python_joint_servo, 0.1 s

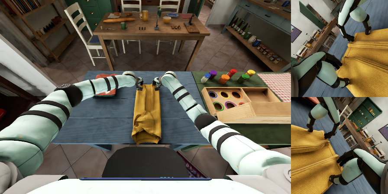R joints 43 13 -24 70 42 -70 27, 612 -77 821, 4 0 -100, 92 40 4, 39, tips 13 14 104, 18 65 105, 3 65 105. L joints 68 28 -76 68 57 -49 58, 612 49 820, 3 0 -100, -91 41 -3, 39, tips 13 -14 104, 17 -66 105, 4 -65 105. Torso joints 277. Base. Head 0 50. Camera 126 9 1394, 56 0 -83, 0 -100 1
right.servo_j([0.759, 0.228, -0.417, 1.226, 0.726, -1.222, 0.466])
right.gripper.move(0.039)
right.move_thumb(0.013, 0.014, 0.104)
right.move_index(0.018, 0.065, 0.105)
right.move_middle(0.003, 0.065, 0.105)
left.servo_j([1.196, 0.496, -1.333, 1.179, 0.994, -0.850, 1.012])
left.gripper.move(0.039)
left.move_thumb(0.013, -0.014, 0.104)
left.move_index(0.017, -0.066, 0.105)
left.move_middle(0.004, -0.065, 0.105)
torso.move(0.277)
base.move(0.000, 0.000, 0.000)
head.move(0.001, 0.872)

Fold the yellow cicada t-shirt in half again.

right.servo_j([0.758, 0.228, -0.418, 1.223, 0.725, -1.218, 0.464])
right.move_thumb(0.013, 0.013, 0.104)
left.servo_j([1.192, 0.495, -1.333, 1.176, 0.990, -0.845, 1.010])
left.move_index(0.018, -0.066, 0.105)
head.move(-0.001, 0.872)
